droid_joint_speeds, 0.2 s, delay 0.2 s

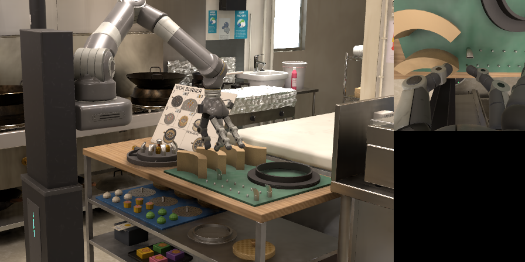R joints -47 58 -67 123 51 63 8, 491 -70 135, -3 -5 -100, 7 -100 5, 28, tips 0 -26 176, 30 124 157, 0 25 178, -30 125 157. Torso joints 889. Camera -743 -1750 632, 56 80 -21, 82 -57 1

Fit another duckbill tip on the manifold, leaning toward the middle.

[0.11, 0.21, 0.12, -0.08, 0.24, -0.01, 0.00, 0.82, 0.000, 0.000, 0.000, 0.000, 0.000, 0.000, 0.000, 0.000, 0.000, 0.000, 0.000, 0.000, 0.000]
